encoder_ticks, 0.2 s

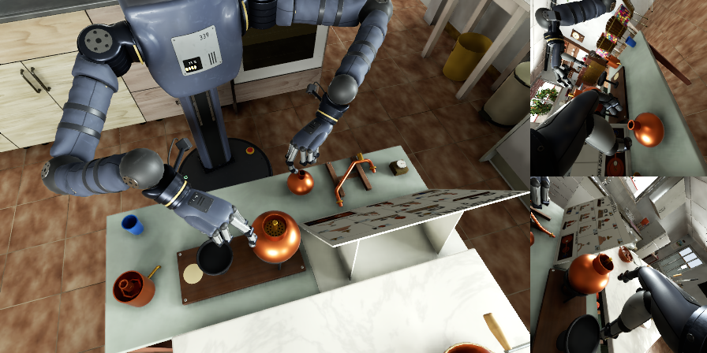R joints 63 38 -44 102 61 -71 -2, 619 -134 233, 30 3 -95, 66 72 22, 96, tips 15 -11 123, 23 103 125, 6 106 126, -10 41 65, -22 40 58. L joints 84 63 -92 117 99 -38 -44, 490 141 136, 32 -12 -94, -7 99 -15, 54, tips 15 -12 124, 24 -81 125, 6 -81 125, -10 -40 66, -21 -39 60. Torso joints 654. Camera 854 -148 834, -46 21 -86, 45 89 -2
2764,2485,1550,3204,2743,1244,2026,96,15,-11,123,23,103,125,6,106,126,-10,41,65,-22,40,58,3008,2761,1002,3379,3175,1617,1552,54,15,-12,124,24,-81,125,6,-81,125,-10,-40,66,-21,-39,60,654

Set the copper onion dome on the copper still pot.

2692,2546,1578,3291,2626,1263,2197,96,15,-12,123,23,106,124,6,107,126,-10,40,65,-22,40,59,3008,2761,1002,3380,3173,1617,1553,54,15,-12,124,24,-81,125,6,-81,125,-10,-40,66,-21,-39,59,654
